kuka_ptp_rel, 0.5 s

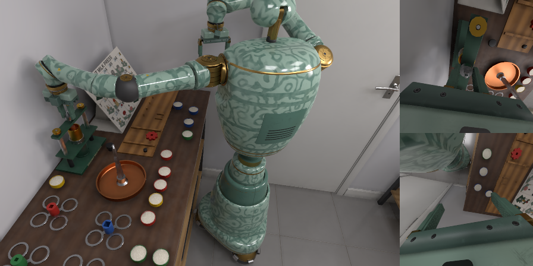R joints 132 -17 -85 87 -87 105 -109, 236 158 374, 0 -1 -100, 0 100 -1, 110. L joints 93 108 -83 55 126 -116 139, 134 794 229, 0 0 -100, -45 -89 0, 28. Torso joints 379. Base. Camera -792 538 892, 71 -23 -67, -28 -96 4

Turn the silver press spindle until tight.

R: PTP_REL {A1 -0.16, A2 0.02, A3 -0.09, A4 0.09, A5 -0.04, A6 -0.13, A7 0.07}
L: PTP_REL {A1 11.46, A2 -0.50, A3 -4.05, A4 -0.37, A5 -3.40, A6 -5.88, A7 -51.92}
L: GRIP(16.8)
SET_torso({t1 1.0})
SET_base({forward -0.1, left 0.1, turn_left 0.04})
